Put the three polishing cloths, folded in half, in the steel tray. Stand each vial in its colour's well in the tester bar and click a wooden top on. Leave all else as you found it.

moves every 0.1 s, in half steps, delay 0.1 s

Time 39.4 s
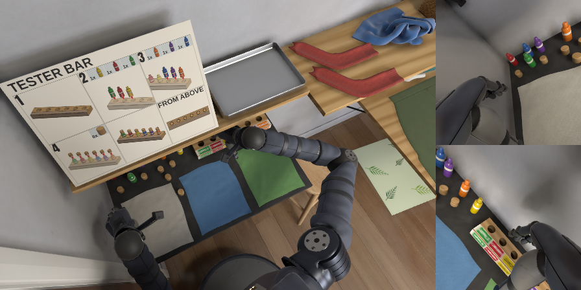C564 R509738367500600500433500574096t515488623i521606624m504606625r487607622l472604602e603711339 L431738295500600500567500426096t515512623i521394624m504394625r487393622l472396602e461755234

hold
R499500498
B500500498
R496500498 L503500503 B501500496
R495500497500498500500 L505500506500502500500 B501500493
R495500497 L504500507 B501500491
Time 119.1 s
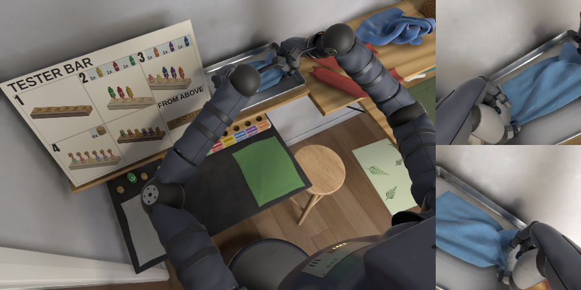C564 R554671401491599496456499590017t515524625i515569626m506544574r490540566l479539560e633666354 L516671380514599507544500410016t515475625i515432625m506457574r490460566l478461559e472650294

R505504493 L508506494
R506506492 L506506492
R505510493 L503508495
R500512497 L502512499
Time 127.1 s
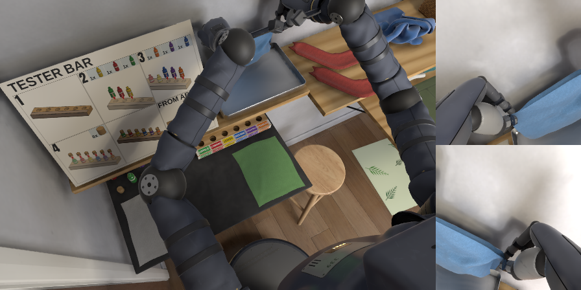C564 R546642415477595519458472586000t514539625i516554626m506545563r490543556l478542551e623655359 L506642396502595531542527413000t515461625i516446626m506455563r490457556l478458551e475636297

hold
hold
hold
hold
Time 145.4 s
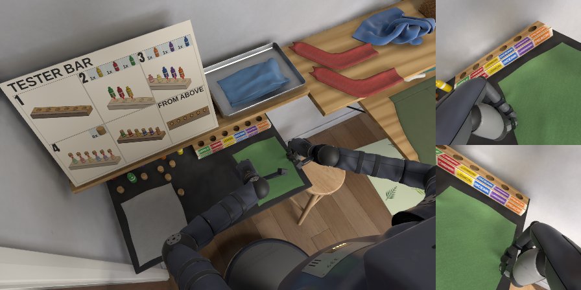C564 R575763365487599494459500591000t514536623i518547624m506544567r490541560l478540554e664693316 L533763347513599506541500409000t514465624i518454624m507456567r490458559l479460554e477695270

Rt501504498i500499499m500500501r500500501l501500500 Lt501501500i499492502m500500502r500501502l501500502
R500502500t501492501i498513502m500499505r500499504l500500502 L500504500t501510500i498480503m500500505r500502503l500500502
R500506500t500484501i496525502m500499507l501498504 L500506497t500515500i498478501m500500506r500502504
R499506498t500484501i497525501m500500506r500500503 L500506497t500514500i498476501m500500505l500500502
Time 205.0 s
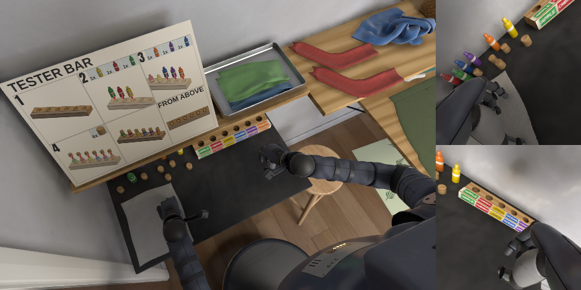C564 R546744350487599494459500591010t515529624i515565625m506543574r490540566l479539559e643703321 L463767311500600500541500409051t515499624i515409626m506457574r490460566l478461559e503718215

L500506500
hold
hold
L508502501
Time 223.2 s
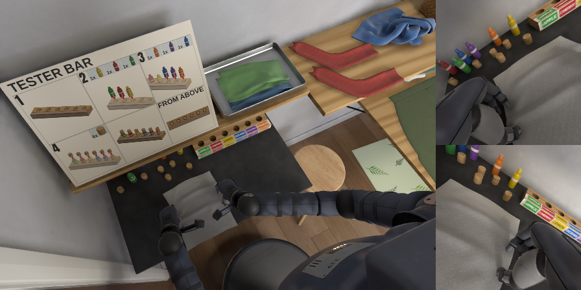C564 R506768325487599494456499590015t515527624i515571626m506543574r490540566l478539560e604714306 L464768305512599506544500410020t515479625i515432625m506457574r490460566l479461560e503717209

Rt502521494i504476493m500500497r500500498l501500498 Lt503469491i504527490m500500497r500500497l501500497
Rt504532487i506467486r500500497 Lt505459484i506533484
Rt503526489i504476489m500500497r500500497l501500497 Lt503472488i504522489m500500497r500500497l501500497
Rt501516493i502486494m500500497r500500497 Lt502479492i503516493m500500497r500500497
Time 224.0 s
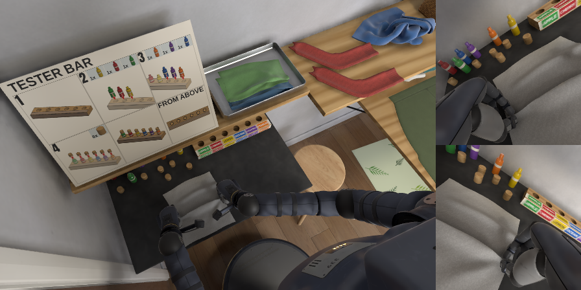C564 R506769325487599494456500590000t516540622i517554623m506544568r490540560l480539555e604714306 L464769305512599507544501410000t516462622i517448622m506456568r490460559l479461554e504717209

Rt500499501i500502501m500500497l500501498 Lt500498500i500500501m500500497r500499498l500499498
Rt500498501m500501498r499502499l500501499 Lt500499500i500499501m500499498r499499499
Ri499503501m500500501r499501501l500501501 Lt500501501i500498501m500499500r499499500l500499500
Rt499497501i499503501m500500503r500500502l500500502 Lm500500502r500499502l500500502
Rm500500504r500500503l500500503 Lt499502501i499498501m500501503r500500503
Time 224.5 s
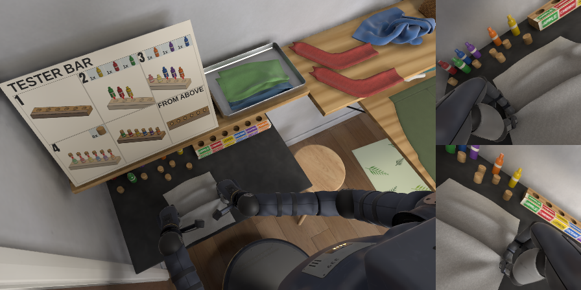C564 R506769325488599494456500590000t516538623i516557624m507544566r490541559l479540553e604714306 L465769305512599507544501410000t516462623i517446624m507455565r490459558l478459552e504717209

Ri500502501m500500503r500500503 Lt499503501i499498501m500501504r500501503l501501503
R500496500t500497501m500500503r500500503l501499502 L500498500m500500504r500501503
R500490503l501499502 L500492500r500500503l501501502e505502503
Rm500500502r500499502 Lm500500502r500500502l500500502
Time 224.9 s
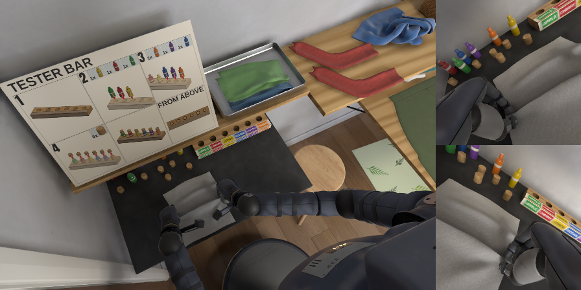C564 R506768325488599494456500590000t515536624i516559625m507544570r490541562l479540556e604714306 L465769305512599507544501410000t515463623i516445625m507457569r490459561l479460555e504717209

R498496501t500497500i499503500m500500502r500500502l500500502 L500496500t500502501i499495501m500500502r500500502l500500502
Rt500494500i499506500m500500502r500500502 Lt500506500i499491500m500500502r500500502
R499498498m500500502r500500502l500500502 Lt500506500m500500502r500500502l500500502
Lm500500502r500500502
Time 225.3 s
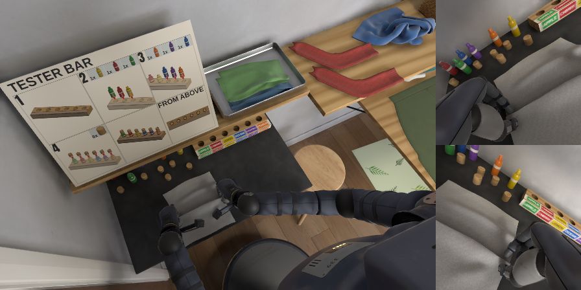C564 R506767326488599494456500590005t515532624i516562625m507544572r490541564l479539559e604714306 L465768305512599506544501410004t515467624i516440625m507456572r490459564l479460558e504717209

Rt500492500i500507500m499500501 Lt500506500i500494500
R500500503i500507500 L500500503499500498500t500507500i500493500l500501501
R498500504497500500500 L500500503497500500500
R498500504 L500500503497500500500
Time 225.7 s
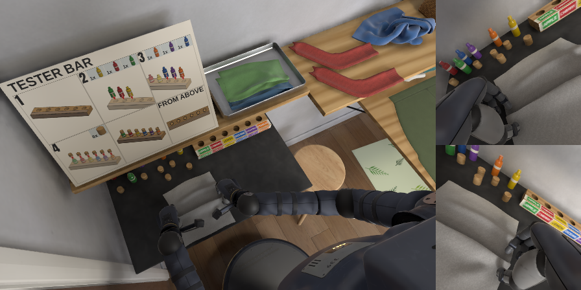C564 R506767326488599494456500590018t515524624i516570625m506544574r490541566l479539560e604714306 L464767306512599506544500410017t515476624i515430625m507456574r490459566l478461560e504717210

R498500504499500498500 L500500503
R498498507497500497500 L498500501497500497500
L498500501496500498500
R498500504497500500500
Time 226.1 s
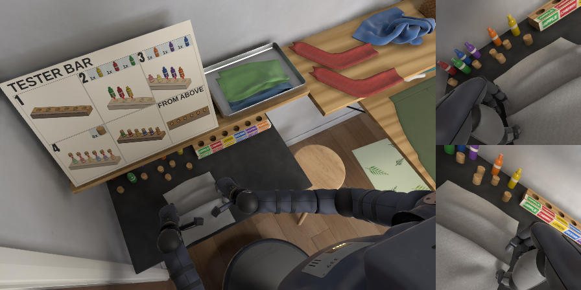C564 R505767327489599492456502590020t515523624i515571625m506544574r490541566l479539560e603714307 L464768306513599504544498410020t515477624i515429625m507456574r490459566l478461560e503718211

hold
L501498502
hold
hold
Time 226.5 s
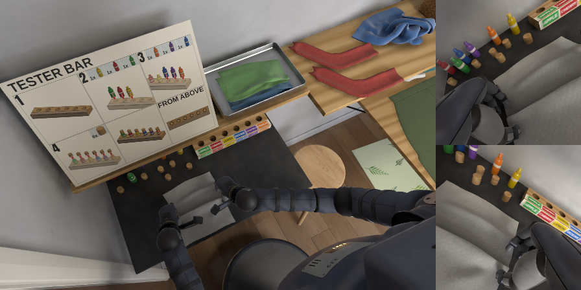C564 R505767327489599491456504590020t515523624i515571625m506544574r490541566l479539560e603714307 L464767306513599503544497410020t515477624i515429625m507456574r490459566l478461560e503718211

hold
R500504500 L500504500
R500508500 L500508500
R500508500 L500508500
R499506498 L500506500
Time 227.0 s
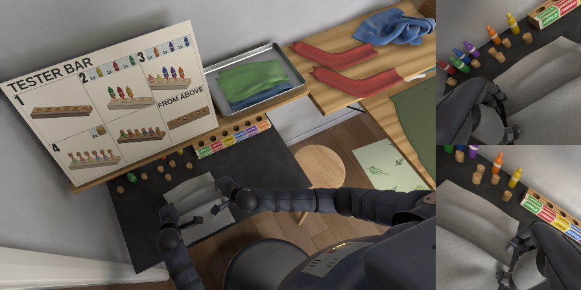C564 R505768327489599491456504590020t515523624i515571625m506544574r490541566l479539560e603714307 L464768306513599503544497410020t515477624i515429625m507456574r490459566l478461560e503718212

L500506500
R502504499 Li499499501
hold
R500504500
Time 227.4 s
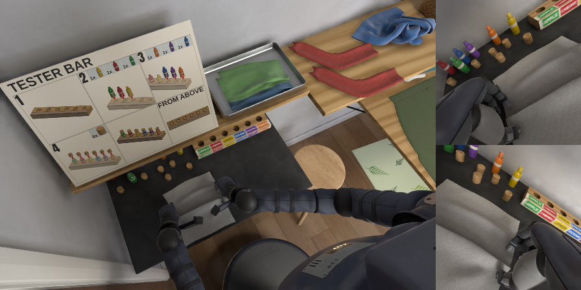C564 R505768327488599491456503590020t515523624i515572625m506544574r490541566l479539560e602714307 L464768307513599504544498410019t515478624i515430625m507456574r490459566l478461560e503718212

Rt500504500i499497500 Lt501496500i500502500
Rt500505500 Lt500496500i500504500
Ri500496500 Lt500496500i500504500
Rt500503500i500496500 Lt500497500i500504500
Ri500495500 Lt501496499i501505499l501500499
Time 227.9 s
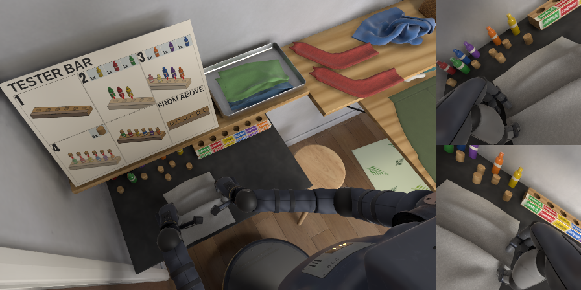C564 R505768327488599491456503590015t515527624i515571625m506544574r490541566l479539560e602714307 L464768307513599504544498410015t515474624i515432625m507456574r490459566l478461560e503718212

Lt501485496i502517495m500500498r500500498l501499498
Ri500498500 Lt500497500i500506499m499500500r500501500l501500500
Rt501514496i502484496m500500499r500500499l500500498 Lt501489497i502514496m500500498r500500498l500500499
Rt503527490i505471490m500500497r500500497 Lt502480492i503519492m500500497r500500497l500500497
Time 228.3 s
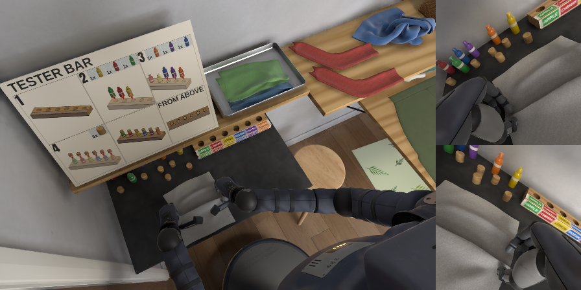C564 R505768327488599491456503590013t515528624i515570626m506544574r490541566l479539560e602714307 L464769306513599504544497410001t516465622i516442623m506456573r490460565l479461559e503718212

Rt503530487i505468486l501500497 Lt502483494i503516494l501500497
Rt502518492i503483492m500500497r500500497 Lt500491498i501507498m500500497r500500497l501499497
Rt500513495i500488495m501500497r500500497l501501497 Lt500495499i501504499m500500497r500500497l501499498
Rt499508498i496494498m501500497r500500497 Lt500497500i500502500m500500497l500500498
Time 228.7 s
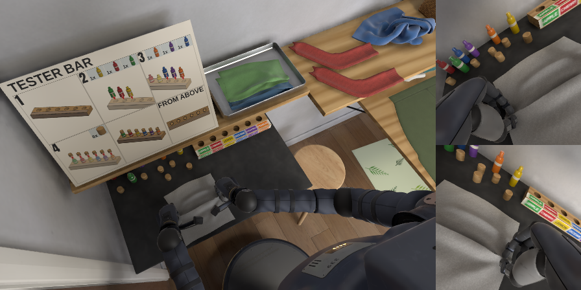C564 R505769327489599491456504590000t517541621i524553622m506544570r490541562l479539556e602714307 L464769306513599503544497410000t516461622i517446623m507456569r490460561l479460555e503718212

Rt500504499i494499500m500500497r500500497l500500498 Lt500499500i500501500m500500497r500500497l500500498
Rt503502500i498499500m500500497r500500497l500500498 Lt499501501i499499501m500500497r500499498
Rt503500501i499500501m500500497l500500498 Lt499502501i499498501m500500499l500499499
Rt503498501i499502501m500500497r500501498l500501498 Lm500500501r499499501l500499501
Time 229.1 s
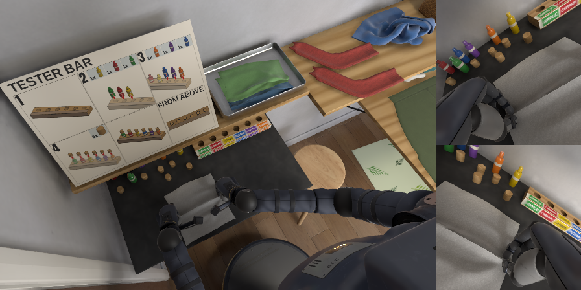C564 R505769327489599491456503590000t513541621i517555623m506544567r490540559l479540554e602714307 L464769306513599503544497410000t516462623i516445623m507456566r490460559l479460553e503718212

Rt502498501i499503501m500501499r499502499l500501499 Li500498501m500500503r500500502l500500502
Rt501498501i499503501m500500501r499501501l500501501 Lt499502501m500500504r500500503l500501503
Rt500497501m500500503r500500503l500500502 Lr500500503
Ri500503501m500499504r500499503l501499503 Lm500500503r500500503l501500502
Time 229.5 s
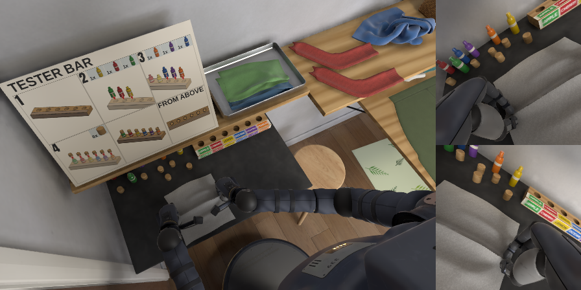C564 R505769327489599491456504590000t515538623i516557624m507544565r490542558l478541553e602714307 L464769306513599503544497410000t516463624i517444624m507456569r490459561l478460555e503718212

Rt500498501m500500504r500499503l501499503
Ri499503501m500500503r500500503 Ll500500501
Rt500501500i499501500m500500502r500500502l500500502 Lt500499500i499500500m500500501
Rt500506498i500496499l500500501 Lt500495499i500505499m499500500
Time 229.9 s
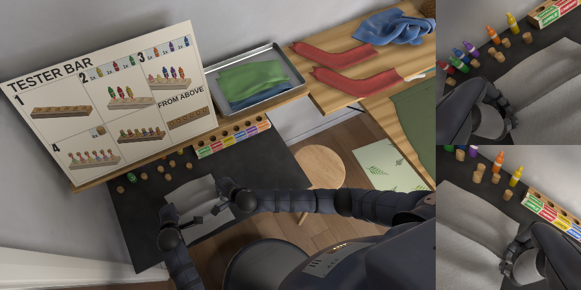C564 R505769327489599491456504590000t515537624i516557624m507544570r490541562l479540556e602714307 L464769306513599503544497410000t516463624i517444624m507456571r490459563l479460557e503718212

Rt501511496i501491497m500500498r500501497l500501498 Lt500490497i501509497m500500497r500500497l500500498
Rt501511496m500500497r500500497 Lt501488496i502511496l501499498
Rt501509497i501492497m500500497r500500497 Li502511496m500500497l501499498
Rm500500497r500501497l500501498 Lt501488496m500500497r500500497l501499498
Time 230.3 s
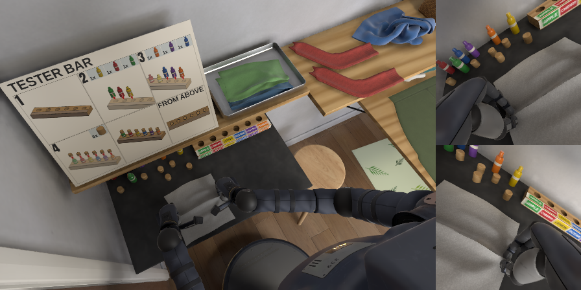C564 R505769327489599491456504590000t515540623i516555624m507544568r490541560l478541555e602714307 L464769306513599503544497410000t516462624i516446624m507456569r490459561l479460555e503718212

Rm500500497r500501497l500501498 Lm500500497l500500498
Rt501510497m500500497l500501498 Lm500500497r500499497l500500498
Rm500501498r500501498l500500498 Lt501487496i502511496m500500497l500500498
Rm500501498 Lr499499498l500499498
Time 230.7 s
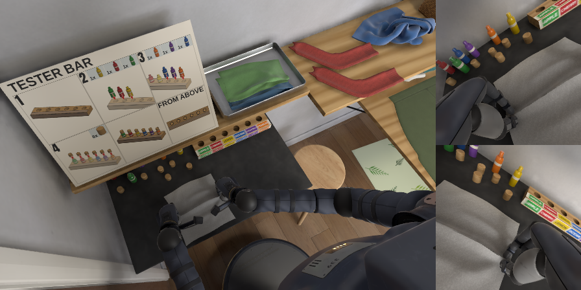C564 R505769327489599491456504590000t515540623i516556624m507544564r490542557l478542552e602714307 L464769306513599503544497410000t516462624i517446624m507456565r490458557l479459552e503718212

Ri501491497 Lm500499498
R498500501 Lr499499499
R498494501 L500498500i501512495r500499499
R500488500503500500500 L500490500500500500500
R500480500 L500482500503500500500t501487495
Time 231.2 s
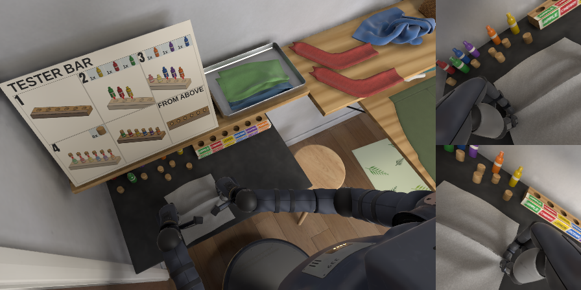C564 R505768327489599491456503590000t515540623i516555624m507545563r490543556l478542551e603714307 L464768306513599503544497410000t516462624i516446625m507455563r490457556l478458551e503718211

R500474500501500502500i502491497 L500474500504500502500
R500472500503500503500 L500472500
R502476499504500502500t501511496 L500474500501500502500
R500482500 L500482500
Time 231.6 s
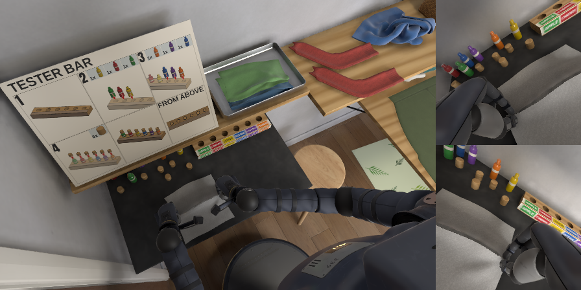C564 R505763327488599493456501590000t516540623i517555624m507545563r490543556l478542551e603714307 L464763307513599505544499410000t516462624i516446624m507455563r490457556l478458551e503717211

R500488500i501490496 L500490500
L500494500
L500498500503500500500
hold
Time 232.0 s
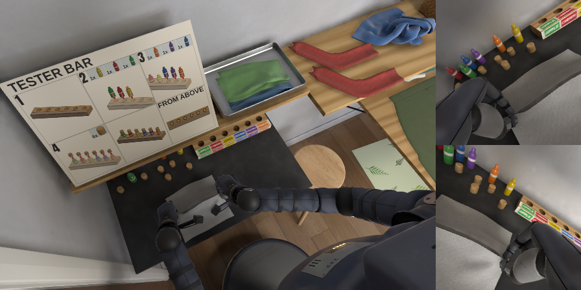C564 R505760327488599494456500590000t515540623i517555624m507545563r490543556l478542551e604714307 L464760307512599505544500410000t516462624i516446624m507455563r490457556l478458551e503717210

L500500500500500500500
hold
hold
hold
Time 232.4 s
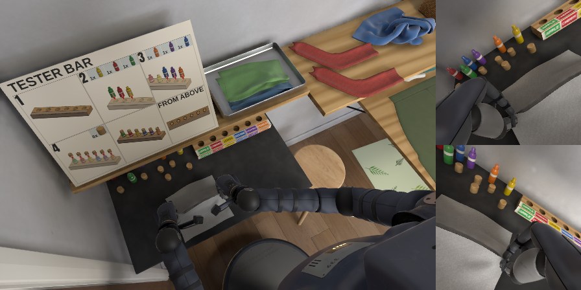C564 R505760327488599494456500590000t515540623i516555624m507545563r490543556l478542551e603714307 L464760307512599506544500410000t516462624i516446624m507455563r490457556l478458551e503717210

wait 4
R500484500e501496510 L500484500
R503464500e502496514 L503464500
R505448503e500496513 L504448502
R508438504e499494514 L507438505
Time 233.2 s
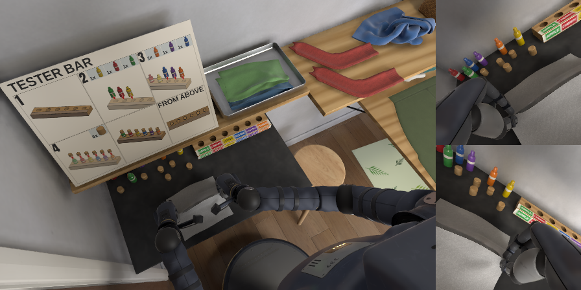C564 R505756327487599494456500590000t515540623i516555624m507545563r490543556l478542551e604713309 L464757307512599507544501410000t516462624i516446624m507455563r490457556l478458551e502717210

R512434508502500499500 L512434508500500497500
R519436513 L519436513
R527442517 L527442517
R535448520 L534448521
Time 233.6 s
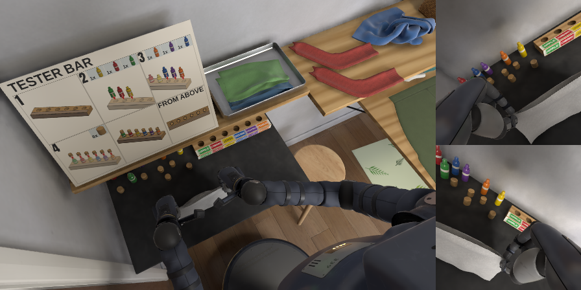C564 R508742329488599495456499590000t515540623i516555624m507545563r490543556l478542551e604712312 L467743308513599507544500410000t516462624i516446624m507455563r490457556l478458551e501717213

R542456525 L540456526
R546464530e536490527 L548464530e488500523
R550472531 L553470532501500502500e490500522
R554476533503500500500 L554476533e494500524
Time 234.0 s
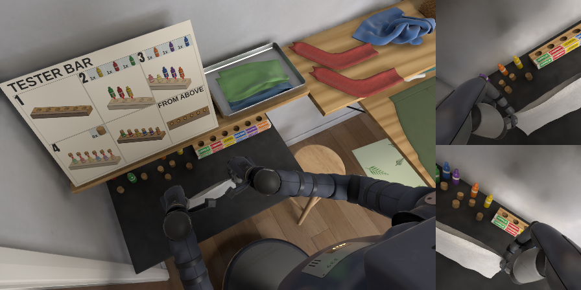C564 R518731335488599495456499590000t515540623i516555624m507545563r490543556l478542551e613710319 L477732315513599507544500410000t516462624i516446624m507455563r490457556l478458551e500718220

R557480533 L558480535e491498526
R558482535 L557480533503502500500e485498528
R557482533 L557480533e487498532
R557480533501500502500 L557480533503500500500e485496536
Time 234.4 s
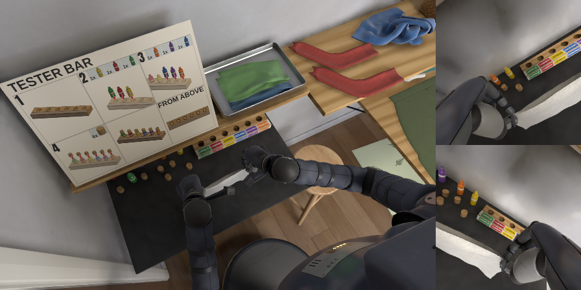C564 R531727343487599496456498590000t515540623i516555624m507545563r490543556l478542551e626707322 L490727322512599508544502410000t516462624i516446624m507455563r490457556l478458551e497718227

R557480533 L556480536e489494540
R558480535503500500500 L555480535e488492544
R556476536 L557476533503500500500e480488548
R555476535503500500500 L555476535504500502500e474486550
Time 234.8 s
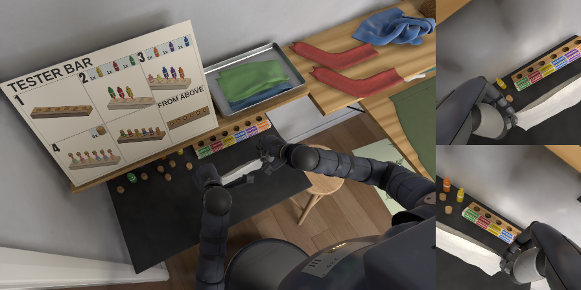C564 R544722350487599498456496590000t515540623i516555624m507545563r490543556l478542551e639702325 L503722330512599510544504410000t516462624i516446624m507455563r490457556l478458551e494716236

R552474534504500502500 L552474534504500502500e472482554
R551474533504500502500 L553472532504500502500e475478557
R548474530504500502500 L548474530e482478557
R544476528 L544476528503502500500e488480551
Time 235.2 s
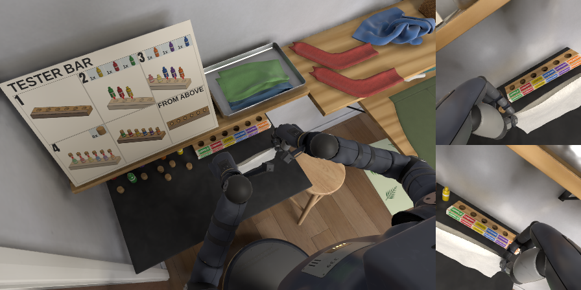C564 R554717357486599500456494590000t515540623i516555624m507545563r490543556l478542551e649697326 L513717337510599512544507411000t516462624i516446625m507455563r490457556l478458551e490713246

R534482521501500502500 L534482521e489482540
R523488515 L523488515503500500500e498488528
R512494508 L511494507
L503498500
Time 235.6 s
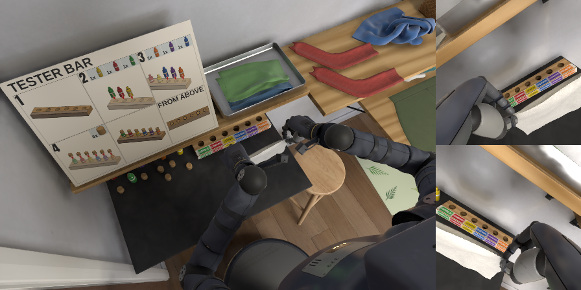C564 R562713362484599501456492589000t515540623i516555624m507545563r490543556l478542551e657691326 L521713342509599514544509411000t516462624i516446625m507455563r490457556l478458551e488709255

hold
hold
L500500500
hold
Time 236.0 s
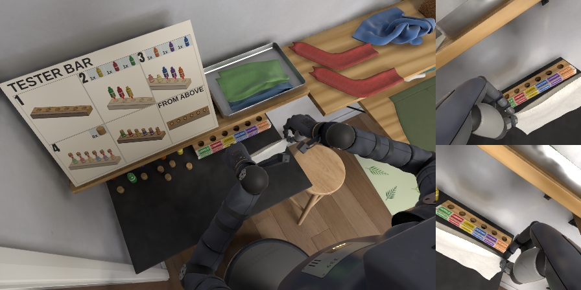C564 R562713362485599501456492589000t515540623i516555624m507545563r490543556l478542551e657691326 L521713342509599515544509411000t516462624i516446625m507455563r490457556l478458551e488709255

hold
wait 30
R502496499503500500500 L500496500
R505484503504500502500 L505484503501500502500
R509470508504500502500 L509470508504500502500
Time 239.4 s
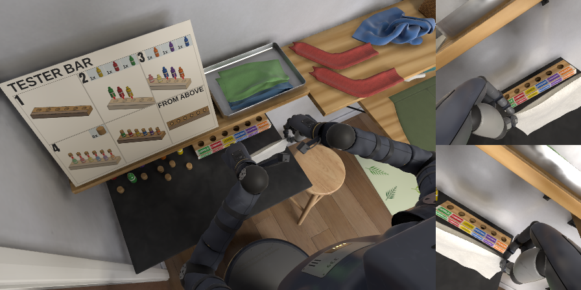C564 R563711363484599503456490589000t515540623i516555624m507545563r490543556l478542551e658690326 L522712342509598515544510411000t516462624i516446625m507455563r490457556l478458551e489709256

R513454513505500503500 L513454513508500504500
R514442514509500505500 L514440514509500505500
R512436511512500505500 L513434513509500505500
R508434509509500505500 L508434509511500507500
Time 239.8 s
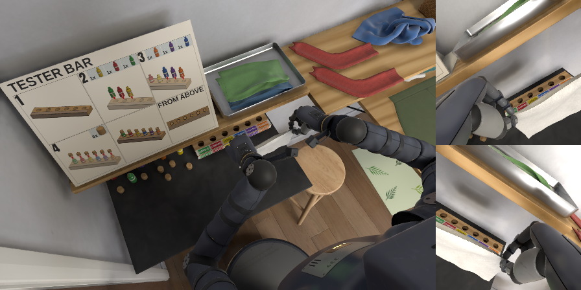C564 R566699366481598510457483588000t515540623i516555624m507545563r490543556l478542551e661686329 L525699345506597522543517412000t516461624i516446625m507455563r490457556l478458551e491706264

R504432507509500505500 L501434507511500507500
R500432506512500505500 L501434507511500504500e497474537
R498432507512500505500 L500432506512500505500
R498434507511500507500 L500432506511500507500
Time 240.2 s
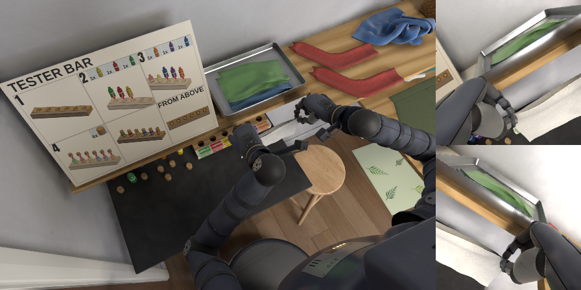C564 R566684368477596518457473587000t515540623i516555624m507545563r490543556l478542551e659682333 L525684347501595530543527414000t516461624i516446625m507455563r490457556l478458551e491700272

R500434506509500505500 L500432506509500505500
R500432506509500505500 L498432507509500505500
R498432507509500505500 L498432507509500505500
R498432507508500504500 L498434507509500505500
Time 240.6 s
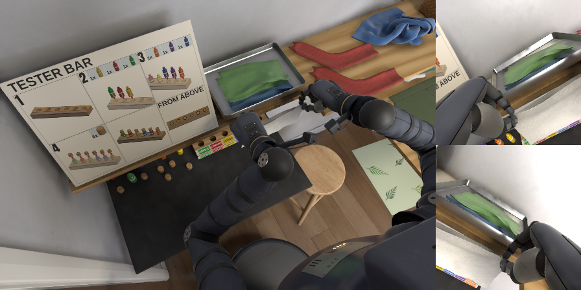C564 R565669369473593525459465584000t515540623i516555624m507545563r490543556l478542551e656678338 L524669349498593537541535416000t516461624i516446625m507455563r490457556l478458551e492694281

R498432507508500504500 L499434508508500504500e491454539
R499434508508500504500 L499434508508500504500e472438539
R498434510508500504500 L499434508508500504500e463428536
R498434510509500505500 L498434510508500504500e459424532
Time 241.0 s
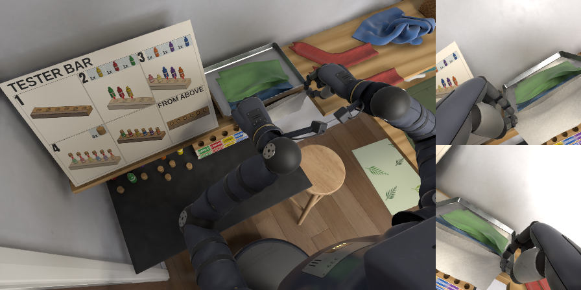C564 R565656371471591530460460582000t515540623i516555624m507545563r490543556l478542551e652674343 L524656351495590543540541418000t516461624i516446625m507455563r490457556l478458551e489685287

R496440514508500504500 L494438515508500504500e458424525
R494446521507500505500 L494444521508500504500e460426518
R490454532 L489456530e462430511
R485464541 L483464543e465434505
